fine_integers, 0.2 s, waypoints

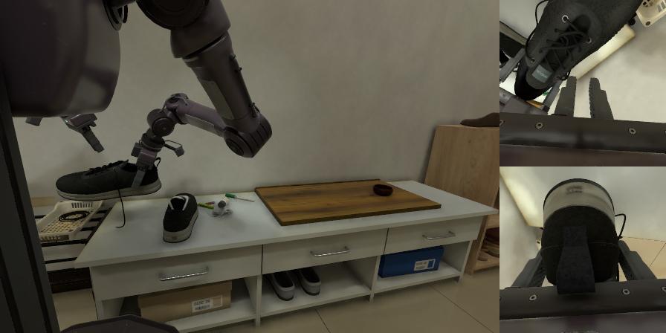R 489 -74 569, 24 42 -88, -97 0 -26, 81. L 506 38 670, 31 -33 -89, 82 58 7, 16. Base. Camera -331 -235 808, 93 -25 -25, -25 -97 2
48895,-7396,56878,-19262,18150,1658,8125,50571,3788,66963,12569,23783,-2113,1592,0,0,0

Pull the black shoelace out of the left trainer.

48880,-7406,56942,-19201,18114,1726,7144,50278,3503,66918,10319,25447,-2819,1292,-11,-22,1
